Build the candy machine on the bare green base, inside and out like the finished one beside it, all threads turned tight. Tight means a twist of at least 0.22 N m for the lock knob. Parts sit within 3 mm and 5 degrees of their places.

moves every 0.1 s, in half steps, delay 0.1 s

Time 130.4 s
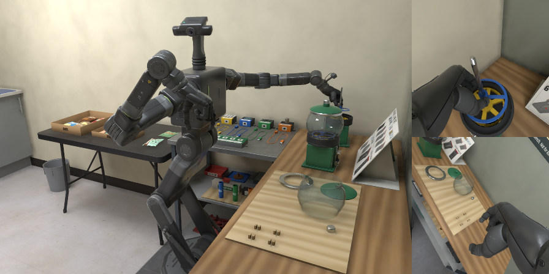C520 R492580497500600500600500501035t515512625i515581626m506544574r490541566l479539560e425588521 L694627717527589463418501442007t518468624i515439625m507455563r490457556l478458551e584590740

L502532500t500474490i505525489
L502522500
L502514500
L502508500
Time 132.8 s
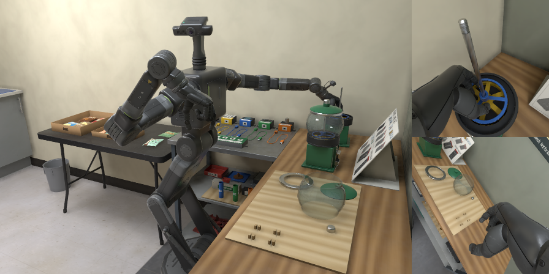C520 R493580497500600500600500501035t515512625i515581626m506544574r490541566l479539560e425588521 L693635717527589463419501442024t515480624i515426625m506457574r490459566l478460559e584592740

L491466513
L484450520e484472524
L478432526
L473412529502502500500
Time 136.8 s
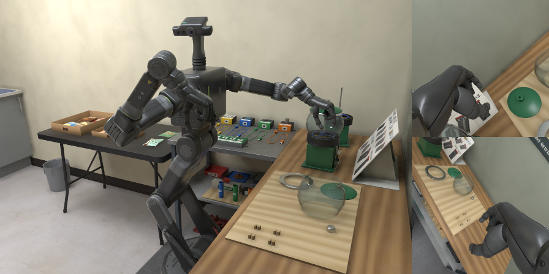C520 R493580496500600500600500501035t515512625i515581626m506544574r490541566l479539560e426588521 L628615589524594476431534564024t515480624i515426625m506457574r490460566l479461560e601597694

L469546487
L486522495500502498500
L496508500
hold
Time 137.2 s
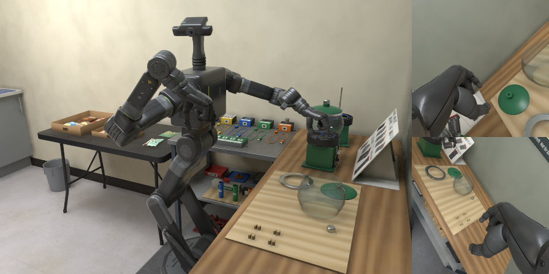C520 R492580496500600500600500501035t515512625i515581626m506544574r490541566l479539560e426588521 L622623587525593475434536566024t515480624i515426625m506457574r490460566l479461560e599604693

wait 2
Lt500501500i500498500m500500501
L500498502t500508502i501490502m499499513
Lt500520501i502479501m498484536
Lt500527499i505474499m499454547
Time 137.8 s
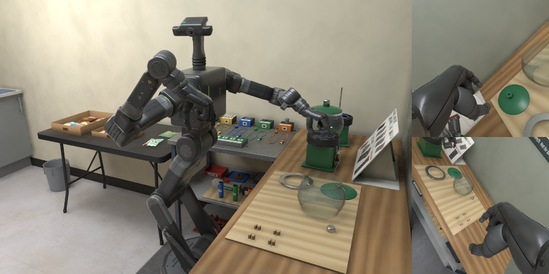C520 R493580496500600500600500501035t515512625i515581626m506544574r490541566l479539560e426588521 L622623587525593475434536566027t515482625i515423626m506457577r490460566l479461560e599604693

Lt500524497i506480497m499441536
Li507489498m502458515
Lm502476502
hold
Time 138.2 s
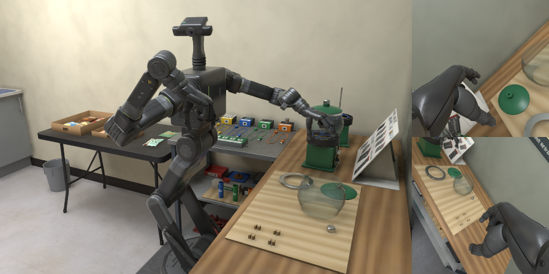C520 R493580496500600500600500501035t515512625i515581626m506544574r490541566l479539560e426588521 L622623587525593475434536566096t515510623i522396625m505403626r490460566l479461560e599604693

Lm500495499
hold
hold
B500495500
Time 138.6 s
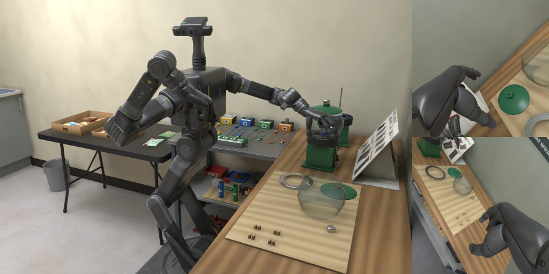C520 R493580496500600500600500501035t515512625i515581626m506544574r490541566l479539560e426588521 L622623587525593475434536566096t515512623i524395624m506394625r490460566l479461560e599604693

B499486501
B498475503
B497466504
B496457504
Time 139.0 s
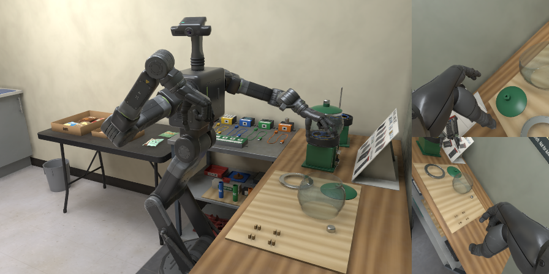C520 R490579492500600500600500502035t515512625i515581626m506544574r490541566l479539560e423588516 L619624583525593474434536566096t515512623i524395624m506394625r490460566l479461560e596604689

B496450504
B496446505
B496445505
B496445505
